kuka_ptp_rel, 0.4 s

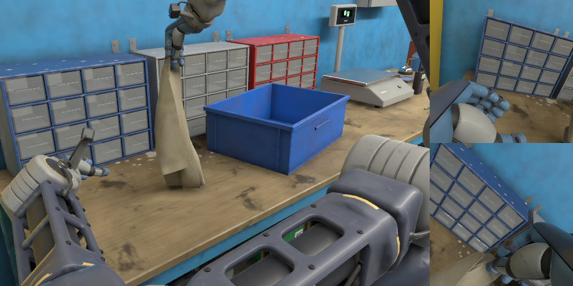R joints -62 25 -49 92 10 26 24, 751 97 1237, 15 13 -98, 99 -10 14, 0, tips 13 38 105, 24 42 105, 4 41 107, -11 38 102. L joints 96 95 91 107 129 -31 -154, 678 337 1073, 27 -86 -44, -96 -29 -3, 34, tips 12 -16 105, 18 -62 105, 3 -63 105, -10 -63 102. Torso joints 620. Camera 27 586 1393, 71 -60 -38, -65 -76 0

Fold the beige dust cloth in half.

R: PTP_REL {A1 0.92, A2 2.38, A3 -1.80, A4 -12.76, A5 -6.90, A6 15.37, A7 -4.54}
L: PTP_REL {A1 2.36, A2 5.59, A3 -0.12, A4 0.83, A5 1.82, A6 -0.33, A7 -0.88}
